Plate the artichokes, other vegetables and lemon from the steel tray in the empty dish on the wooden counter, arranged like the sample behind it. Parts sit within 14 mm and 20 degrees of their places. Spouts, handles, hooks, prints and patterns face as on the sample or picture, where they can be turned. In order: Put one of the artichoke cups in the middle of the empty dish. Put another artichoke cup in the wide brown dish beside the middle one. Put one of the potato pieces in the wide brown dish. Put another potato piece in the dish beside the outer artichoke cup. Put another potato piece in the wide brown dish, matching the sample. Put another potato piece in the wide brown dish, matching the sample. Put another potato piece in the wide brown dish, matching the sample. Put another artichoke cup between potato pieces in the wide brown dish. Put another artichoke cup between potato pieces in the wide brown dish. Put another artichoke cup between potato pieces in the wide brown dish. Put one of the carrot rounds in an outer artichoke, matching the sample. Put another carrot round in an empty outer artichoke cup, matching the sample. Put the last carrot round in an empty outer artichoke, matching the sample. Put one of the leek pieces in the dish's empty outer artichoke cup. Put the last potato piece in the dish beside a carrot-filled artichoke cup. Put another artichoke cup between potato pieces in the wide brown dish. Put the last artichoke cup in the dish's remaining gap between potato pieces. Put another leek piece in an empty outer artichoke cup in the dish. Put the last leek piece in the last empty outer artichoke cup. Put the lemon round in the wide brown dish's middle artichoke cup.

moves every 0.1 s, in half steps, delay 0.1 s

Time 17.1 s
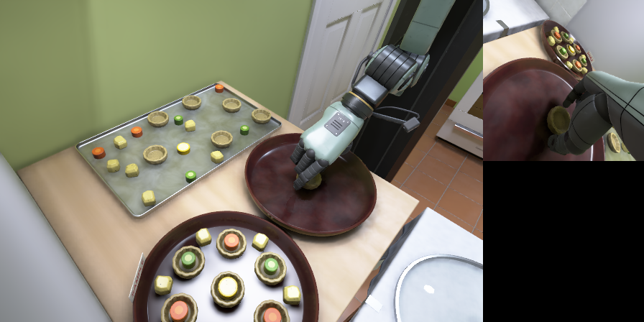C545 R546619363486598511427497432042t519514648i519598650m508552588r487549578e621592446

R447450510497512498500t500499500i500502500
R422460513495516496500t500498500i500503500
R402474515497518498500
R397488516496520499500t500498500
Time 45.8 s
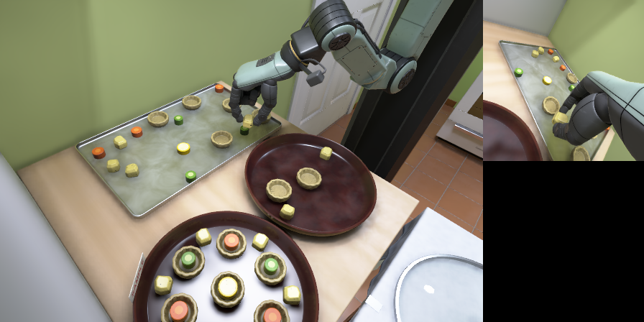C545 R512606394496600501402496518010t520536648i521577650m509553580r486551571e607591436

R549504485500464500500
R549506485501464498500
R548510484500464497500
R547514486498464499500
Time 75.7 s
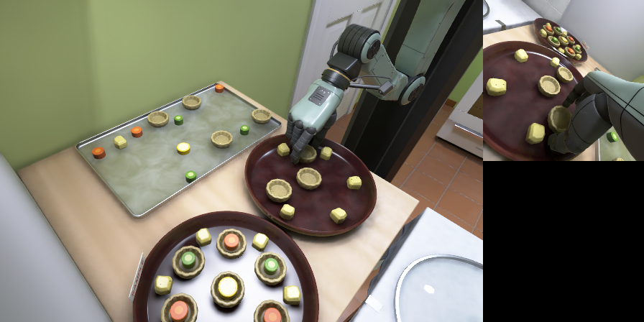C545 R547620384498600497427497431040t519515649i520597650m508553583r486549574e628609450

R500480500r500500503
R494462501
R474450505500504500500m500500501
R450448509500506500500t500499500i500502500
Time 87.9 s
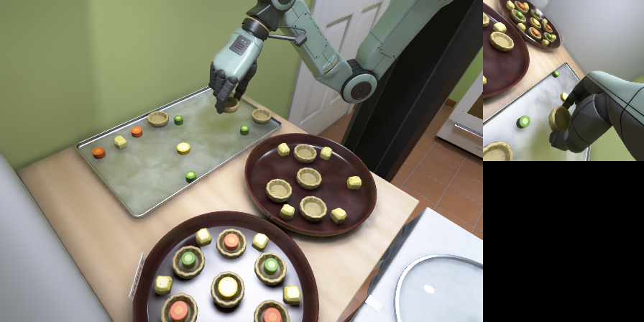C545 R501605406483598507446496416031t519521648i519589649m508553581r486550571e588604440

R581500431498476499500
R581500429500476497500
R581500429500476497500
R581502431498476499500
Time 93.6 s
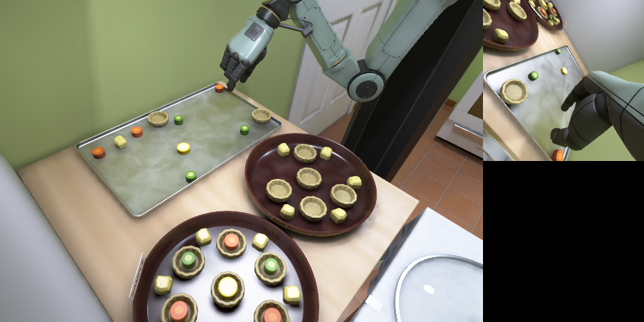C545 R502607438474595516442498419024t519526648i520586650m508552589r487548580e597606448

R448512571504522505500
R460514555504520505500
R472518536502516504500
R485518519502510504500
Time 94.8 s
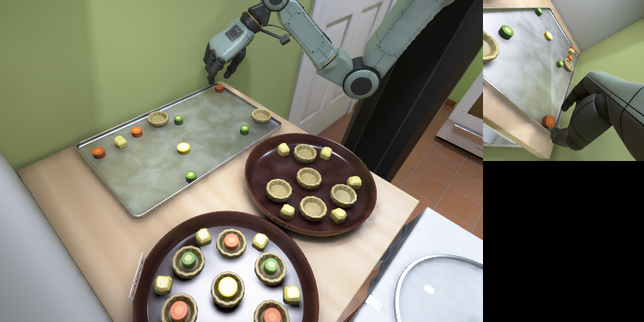C545 R491616455474594523427497432024t519526648i520586650m508552589r487548580e595606451

R500528500t500503500i500496500
R500518500t500504500i500495500
Rt500504500i500494500
Rt500504500i500494500
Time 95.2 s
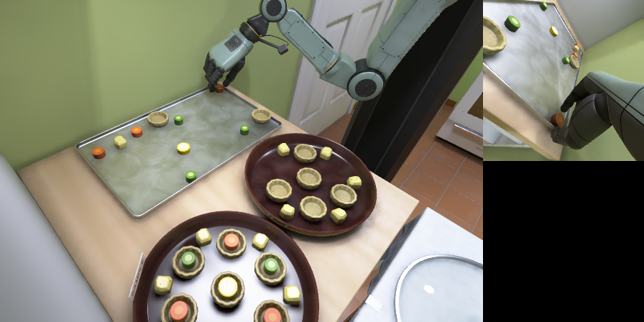C545 R491621455474594523427497432020t519529648i520583650m508552589r487548580e599607450

Rt500499500i500494500
R500502500t500498500i501494500
Ri501494500
Ri501494500
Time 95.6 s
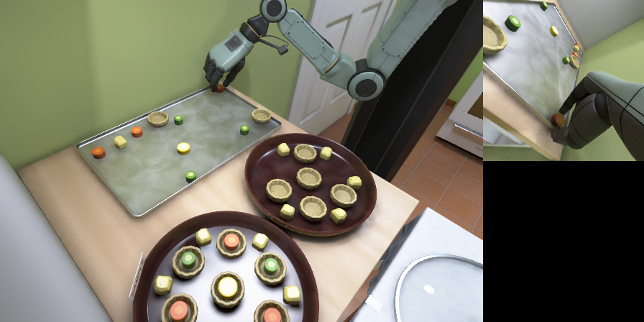C545 R491621455474594523427497432017t519528649i521576650m508553589r487548580e599607450

Ri500494500
Rt500502500i500498499
Rt501506499i501495498m500500498r500500498
Ri501495498m500500496r500500496
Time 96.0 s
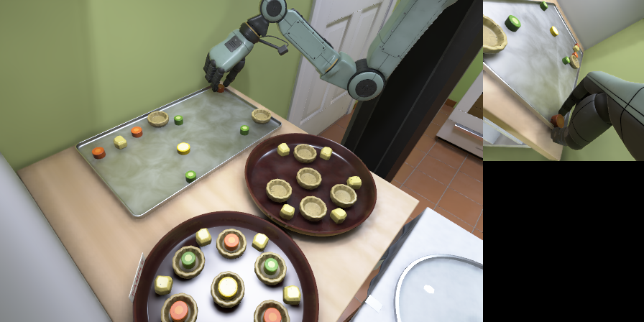C545 R491621455474594523427497432015t519528649i521572650m508553590r487548580e599607450

Rt501506499i501494499
Rm500500496r500500496
R501488498m500500496r500500497
R501470498m500500496r500500497
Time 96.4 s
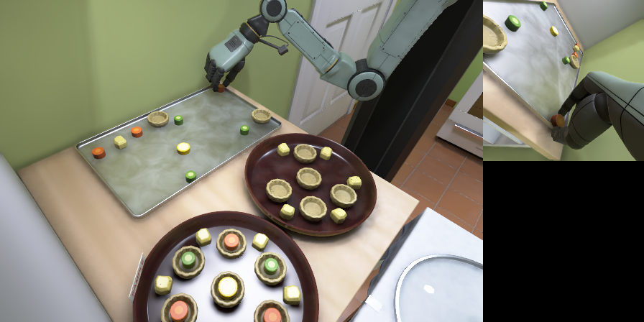C545 R491621455474594523427497432013t519530648i521571650m508553585r487548575e599607450

R507452491m500500496r500501497
R520440475500502500500
R537442453500504500500
R554458430498506499500
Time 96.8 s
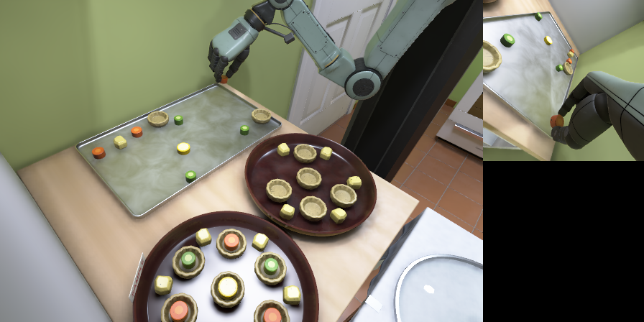C545 R494610451474594523426496433013t520530648i522571650m508553580r487549572e596606450

R564476418498506499500
R567490413500506500500
R567496413500504500500
R568498416498504499500
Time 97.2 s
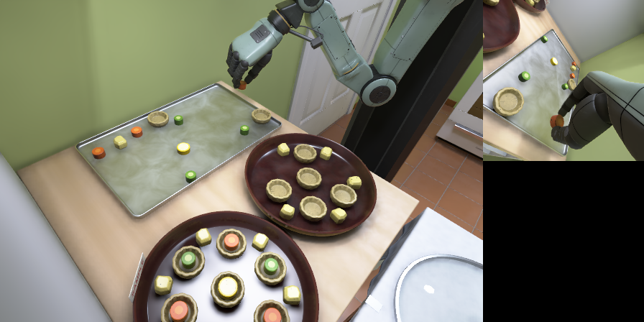C545 R508605432475594524423496436013t520530648i522571650m508553580r487549572e605608445

R565500419498506499500
R561502421
R559500424500504500500
R555500429498504499500
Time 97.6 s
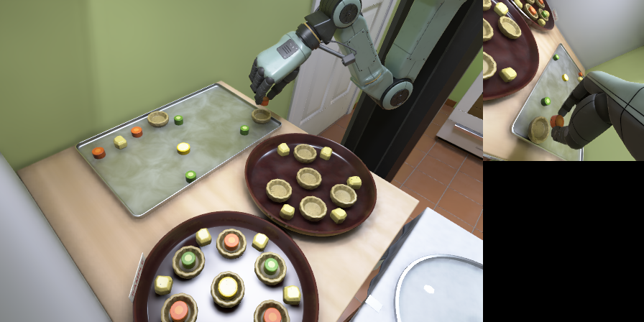C545 R523605415476594525421496439013t520530648i522571650m508553580r487549572e616609444

R554500430498504499500
R553502432
R553502432498504499500
R553504432
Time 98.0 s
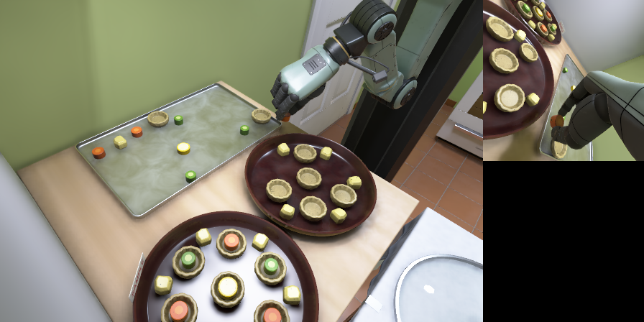C545 R535605399477594526419496442013t520530648i522571650m508553580r487549572e620609444

R551508434500504497500
R547510440500504497500
R534514456498504499500
R520516475
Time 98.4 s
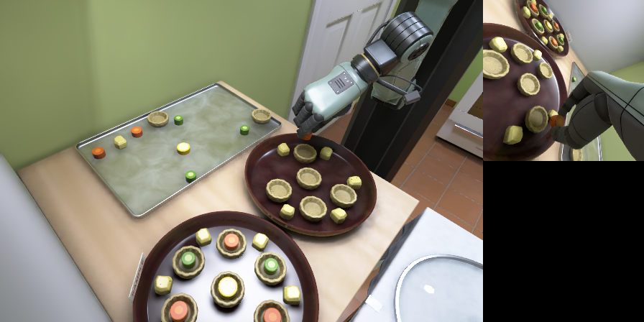C545 R546607385478594527417496445013t520530648i522571650m508553580r487549572e619609443

R507510491
hold
hold
R498516499
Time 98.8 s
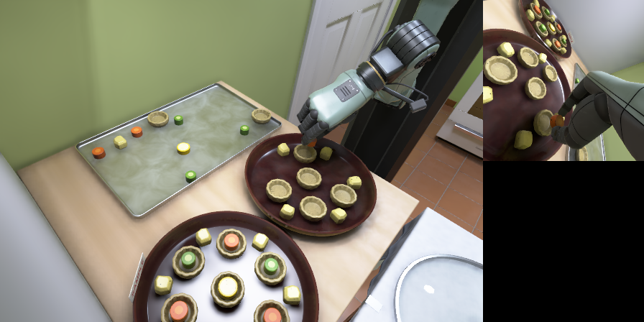C545 R547609383478594526416496445013t520530648i522571650m508553580r487549572e619609443

R497530498
R496530499
R498522499t500504500i500497499
R500516500t500501500i500499500
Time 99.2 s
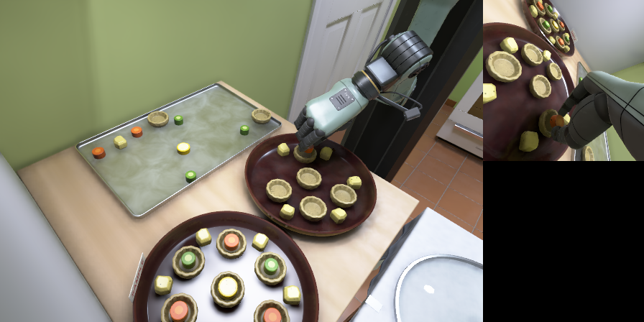C545 R547614383479594526416496445013t520530648i522571650m508553580r487549572e621609446

R500508500t500499500i500501500
hold
Rt500499500i500501500
Rt500499500i500501500
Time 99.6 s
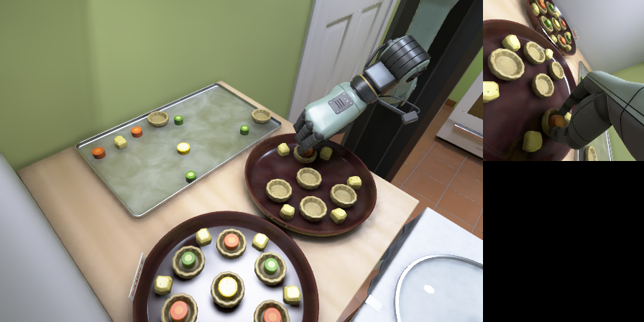C545 R547616383479594526416496445015t519528649i522572651m508553580r487549572e622609447

Rt500497500i499503500
Rt500496500i499508500m500500502r500499502
Rt500497500i498510500m500498504r500499505
Rt500499500m500498505r500499506
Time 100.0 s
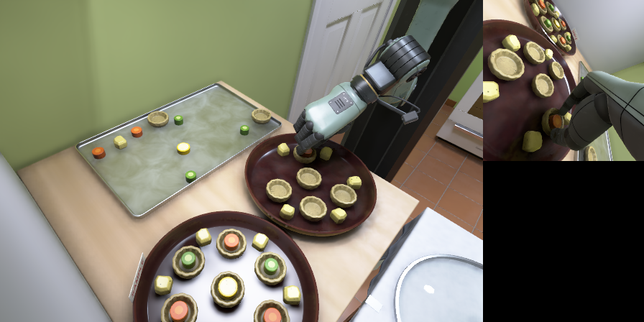C545 R547616383479594526416496445020t519525649i521577650m508553581r487549573e622609447

R500498500t500502500m500498505r500500505
R499480502m500500503
R492462501500504500500t500503500m500500503r500500502
R462462503497512500500t500503500m500501502
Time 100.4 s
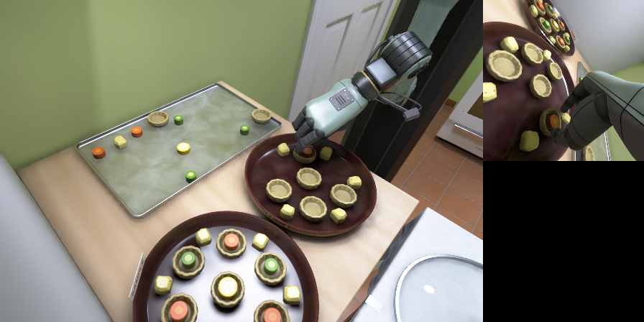C545 R546613383479594526416496445021t519526649i520583651m508551587r487548579e621609446

R430470509494522501500t500501500i500502499m500501502
R405480515493530499500t500498500i500503499
R394488516490532500500m500501501
R391494517489532501500
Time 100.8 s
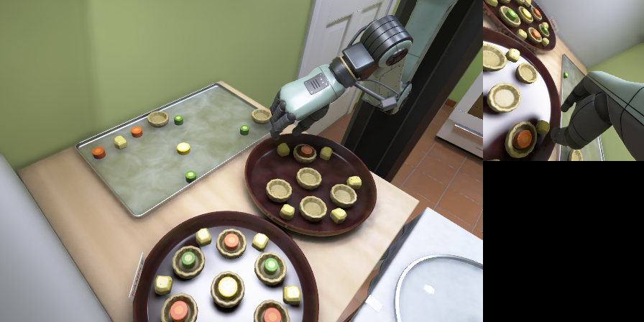C545 R530607385484595525408494462022t519527649i520585650m508552589r487548580e612608436

R391498517490532503500
R391500517490534503500
R391500517490534503500
R388500517490532503500
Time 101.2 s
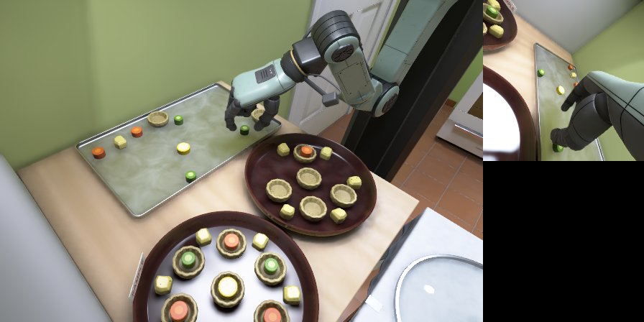C545 R506607389490597521401492487024t519526649i520586650m508552589r487548580e598605427

R388500517490532503500
R391500517490534503500
R391500517490534503500
R391500517490532503500
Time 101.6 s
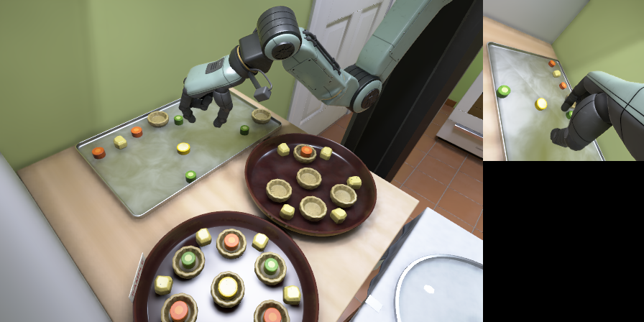C545 R482607393494599516401492513024t519526649i520586650m508552589r487548580e581598421

R391500517490532503500
R395500515489532504500
R401502514489530504500
R411508514490530503500
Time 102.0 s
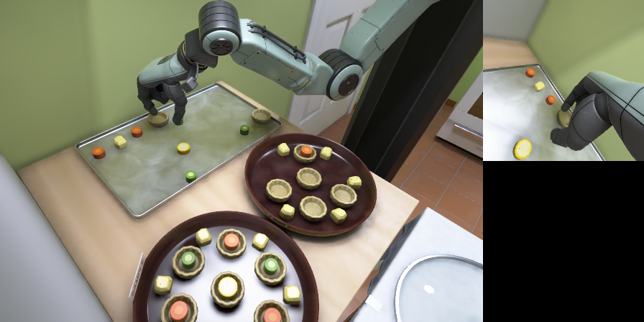C545 R458607396497600509407494537024t519526649i520586650m508552589r487548580e563587417

R420510511492530504500
R437514509492526504500
R459518504493522502500
R480516502496514502500
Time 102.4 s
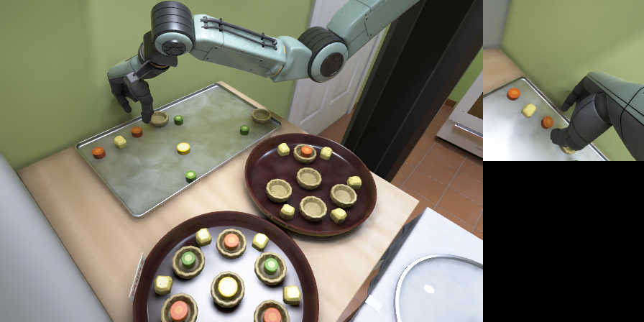C545 R442609399498600503417496556024t519526649i520586650m508552589r487548580e549574415

R493508499498506503500
hold
hold
R500504500
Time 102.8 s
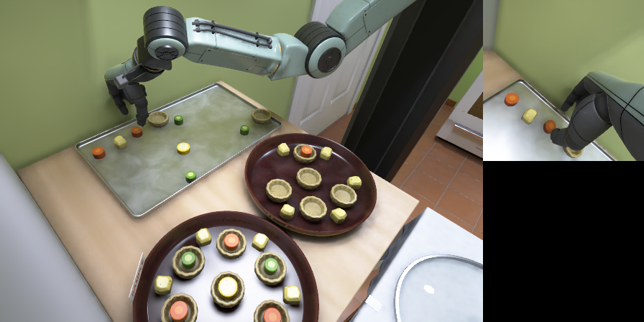C545 R441611399497600502420496560024t519526649i520586650m508552589r487548580e547571415

R500524500
R501542498
R501544498
R502536501t500503500
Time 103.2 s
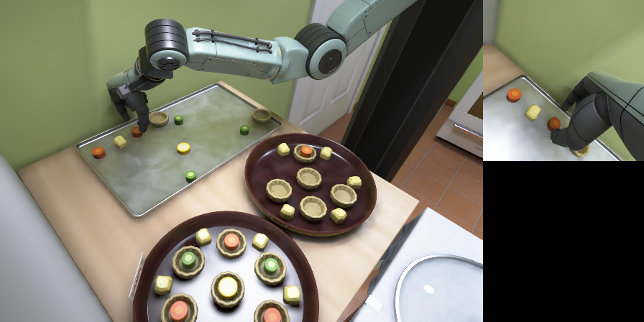C545 R441617398497600502420497560024t519526649i520586650m508552589r487548580e548572415

R502522501500500500500t500506500i500497500
R500512500
Rt500505500i500497500
Rt500504500i500497500
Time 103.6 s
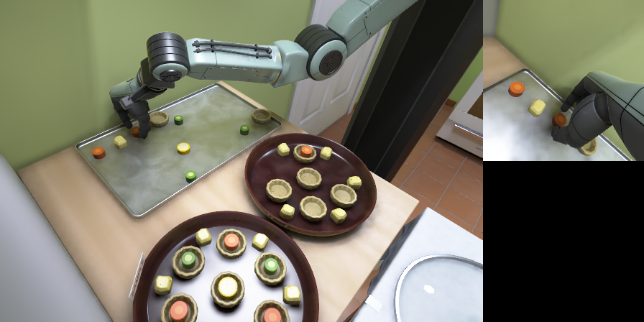C545 R441622398497600502420497560018t519531649i520584650m508552589r487548580e548573415

Rt500504500i500497500
Rt500504500i500496500
Rt500504500
Rt500504500i500496500
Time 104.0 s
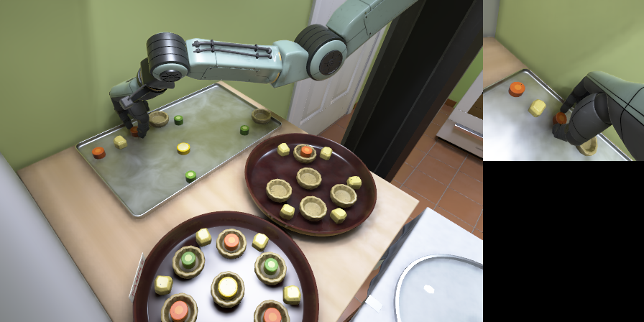C545 R441621398497600502420497560011t520536649i520581650m508552589r487548580e548573415

Rt500500499i500501500
Rt500503499i500497499m500500499r500500499
R500496500t500504499i500496499m500500496r500500496
R500480500
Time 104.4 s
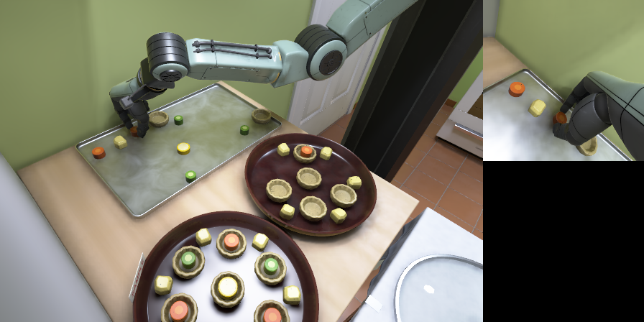C545 R441621398497600502420497560010t520537648i520580650m508552589r487548579e548573415

R504460498500498500500m500500496r500500496
R521444493500488500500t500504499i500496499m500500496r500500497
R539442485500478500500m500500496r500501497
R561454477500474500500m500500497r500501497
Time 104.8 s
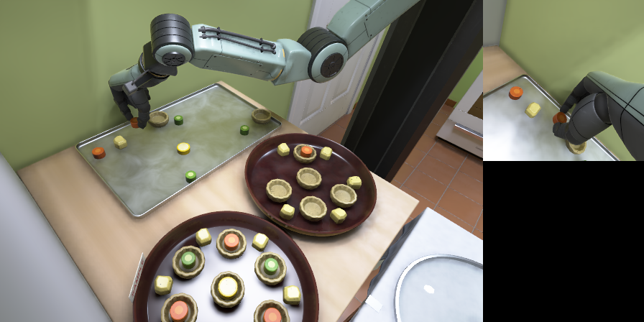C545 R444612397497600502417496555009t520537648i520579650m508552583r487548574e550574415

R575470472501472498500
R584482467501470498500
R593490466500468497500
R597498464500466497500
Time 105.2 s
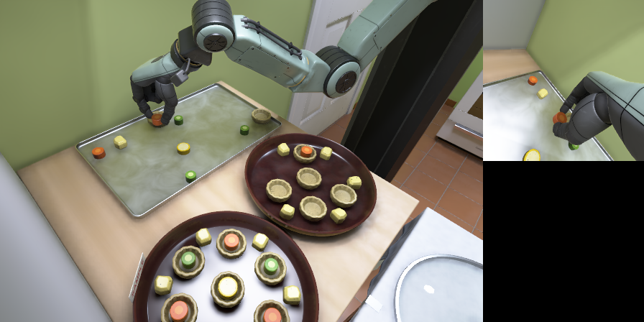C545 R460605391496600501407496535009t520538648i520579650m508552581r487549572e561585417

R598500462500466497500
R598502462500466497500
R597502464500468497500
R598502462500468497500
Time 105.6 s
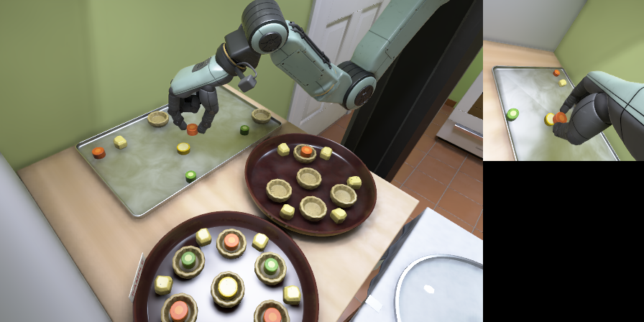C545 R484605382496600500400496508009t520538648i520579650m508552581r487549572e579597420

R598502462500466497500
R597502464501466498500
R598502462500466497500
R598502462500466497500
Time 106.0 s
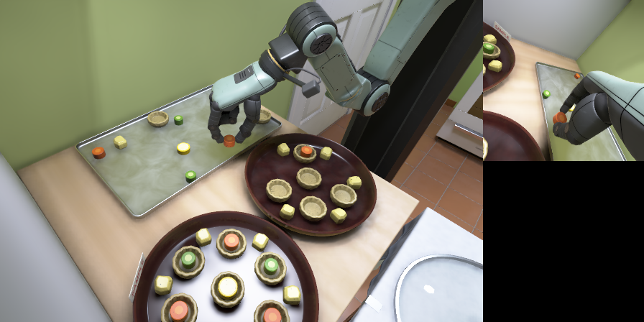C545 R503605375496600500401496485009t520538648i520579650m508552581r487549572e588601423

R598502462500466497500
R598502462500466497500
R597502464498466499500
R597500464498468499500
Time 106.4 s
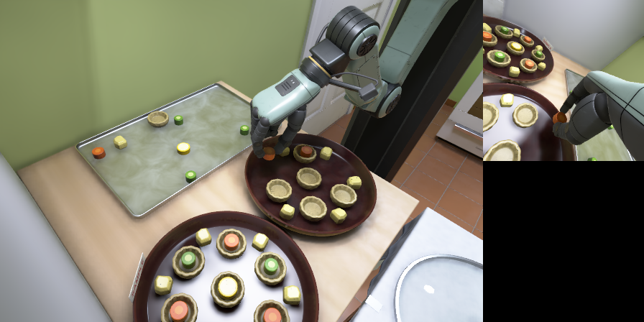C545 R525605367496600499408496461009t520538648i520579650m508552581r487549572e599605426

R598500462500468497500
R598502462500466497500
R598506462500466497500
R590508466500466497500
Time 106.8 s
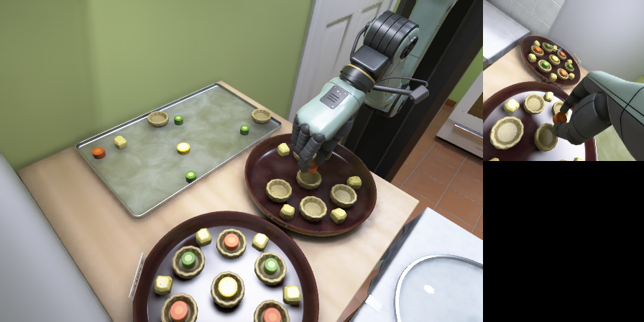C545 R546605359496600498420496440009t520538648i520579650m508552581r487549572e608607430

R579510470500466497500
R558512477500470497500
R538516484500476497500
R520514490498486499500
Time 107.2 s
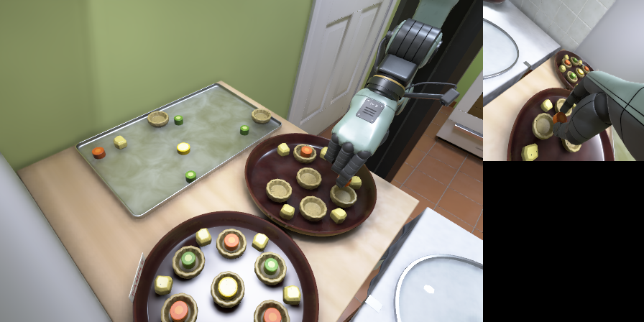C545 R562608352497600498438497421009t520538648i520579650m508552581r487549572e614608434

R508506496
hold
R500500500
hold
R502512501
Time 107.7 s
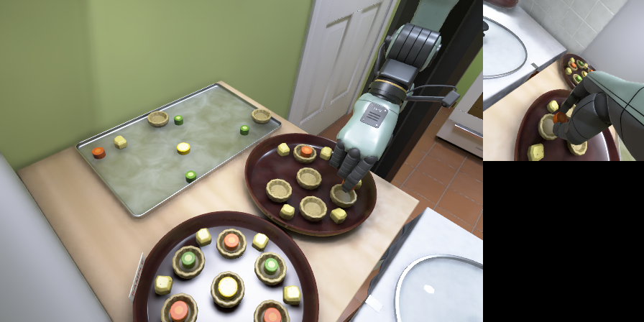C545 R563609352498600497440496420009t520538648i520579650m508552581r487549572e614609435

R503526502501500498500
R503530502
R502526501t501503499m500501499r499501499
R500518500t500502500i500498500m500500499r500501500
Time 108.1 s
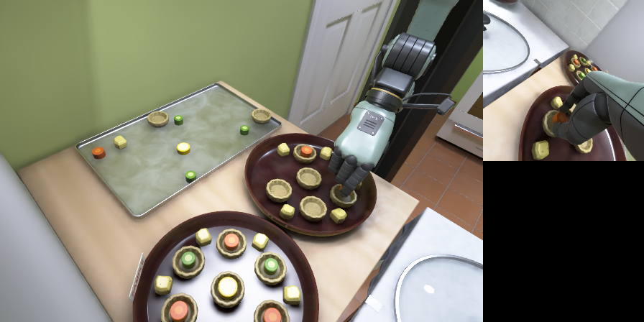C545 R564614352498600498440497420009t520537648i520579650m508553581r487550571e617609439

R500510500t500499500i500501500m500499500r500499500
Rm500499501r501499501
Rt500499500i500501500
Rt500499500i500501500
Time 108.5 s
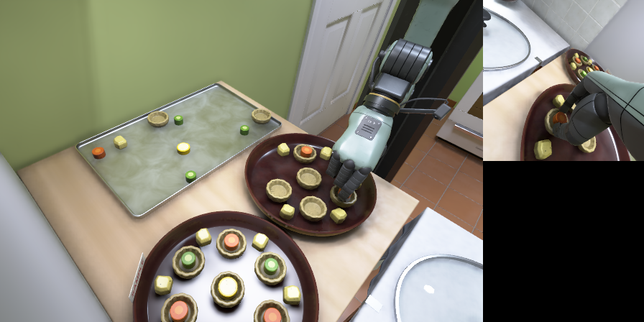C545 R563616352498600498440497420011t520536649i520580650m508552581r487549572e617609440

Rt500498500i500502500
hold
Rt500496500m500500502r499500502
Rt500496500m500500505r499499505
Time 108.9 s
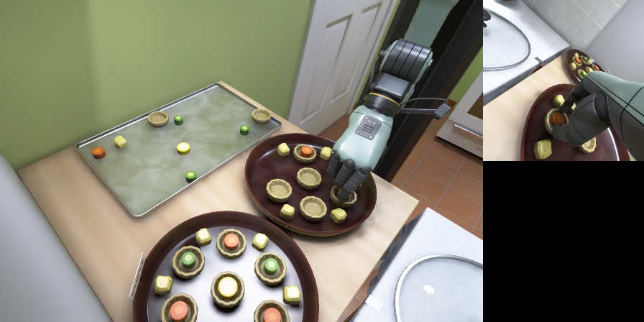C545 R564616352498600497440497420014t519534649i520582650m508552581r487549572e617609440

R500486500m500500506r499499506
R497466500m499501505r500500505
R472460504500504500500t500499500m499500503
R439466511500512500500t500498500i499501500m500500502
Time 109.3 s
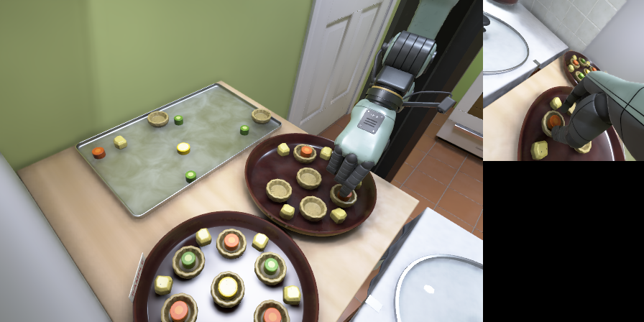C545 R563611352498600497439497420017t519531649i520583650m508552588r486548578e616609438

R415478515500516500500r500500501
R402488518500518500500m500501501
R394494519502520501500
R394498519502520501500
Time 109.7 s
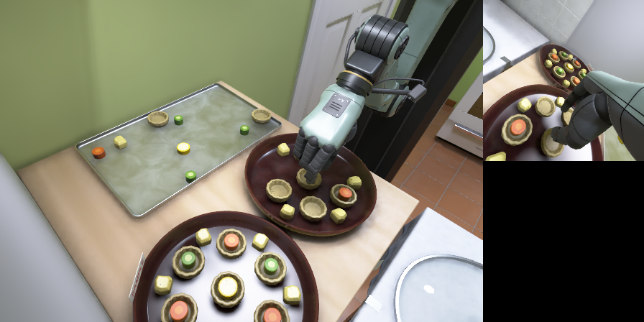C545 R543607356499600497430497429020t519529649i520584650m508552589r487549580e607607430

R394500519499520502500
R391500519500522503500
R391500519500522503500
R394500519500520503500
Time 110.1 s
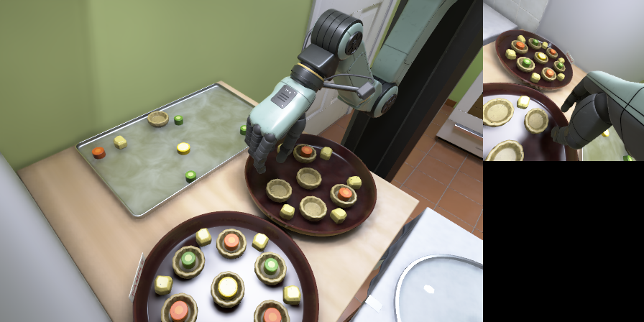C545 R519607360498600498420497441020t519529649i520584650m508553589r487549580e596604425

R394500519500520503500
R392500518500520503500
R394500519500520503500
R395500517499520502500
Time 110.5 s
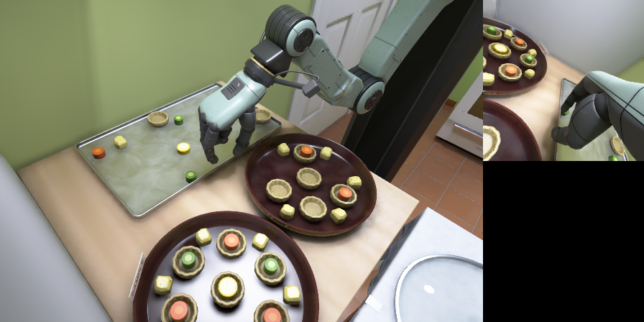C545 R495607365498600499412498453020t519529649i520584650m508553589r487549580e583599422

R394500516499520502500
R392502518500520503500
R392502518500522503500
R394500519500522503500
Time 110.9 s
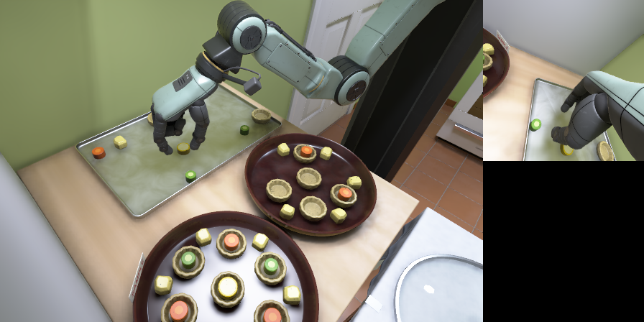C545 R472607369498600499405498467020t519529649i520584650m508553589r487549580e569591419

R394500519500520503500
R395500517500520503500
R401502517500520503500
R408502514500518503500
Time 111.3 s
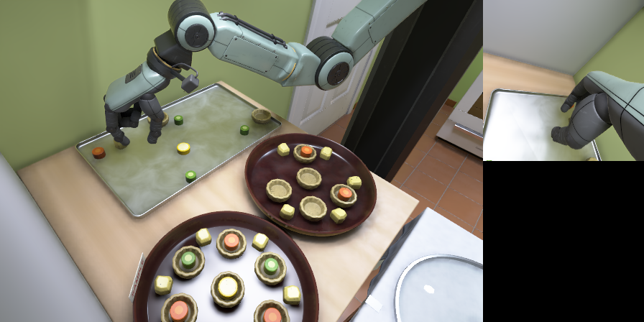C545 R448607374498600499402498483020t519529649i520584650m508553589r487549580e555580416

R417504512500516503500
R429506510499516504500
R437510509499516504500
R451514505500514503500
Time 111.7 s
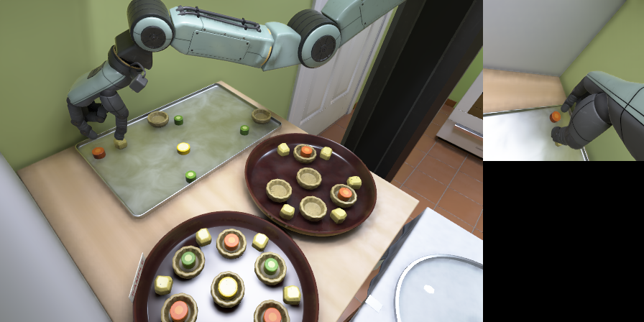C545 R431608377498600499400498495020t519529649i520584650m508553589r487549580e542565414

R463518502500512503500
R479516501500508503500
hold
hold
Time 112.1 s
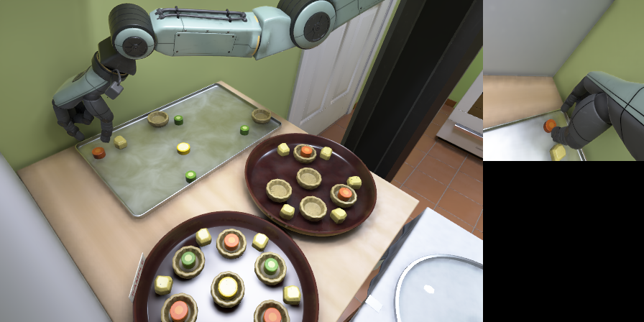C545 R423611378498600500400498503020t519529649i520584650m508553589r487549580e536554413

R502502497
hold
hold
R500502497
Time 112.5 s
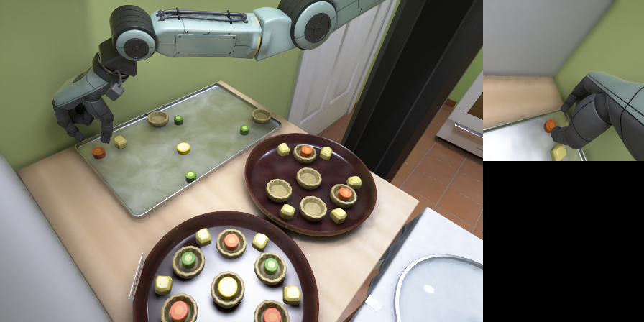C545 R424611378497600500400497503020t519529649i520584650m508553589r487549580e536554412

hold
hold
R500502500
R502520501
